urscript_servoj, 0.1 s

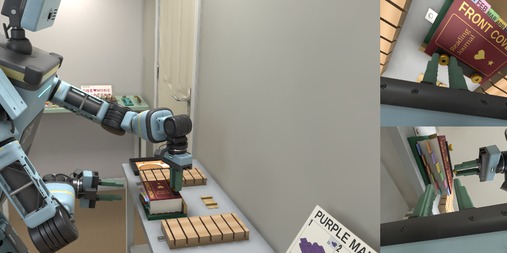R joints 52 12 -101 109 -54 -95 -1, 358 43 73, 98 15 -14, 14 3 99, 36. L joints 81 7 -61 71 54 -101 82, 546 33 92, 0 -1 -100, -48 87 -1, 19. Torso joints 454. Base. Camera 411 -1245 665, 13 95 -27, 99 -12 4
servoj([0.8991, 0.2037, -1.7692, 1.9086, -0.9434, -1.6534, -0.0188]) # right
rq_move(171) # right
servoj([1.4134, 0.1163, -1.0598, 1.2472, 0.9355, -1.7610, 1.4349]) # left
rq_move(212) # left
set_torso([0.454])
set_base([0.000, 0.000, 0.0000])

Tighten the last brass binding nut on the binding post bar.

servoj([1.4464, 0.1355, -1.1182, 1.2494, 0.9923, -1.7279, 0.9789]) # left
rq_move(255) # left
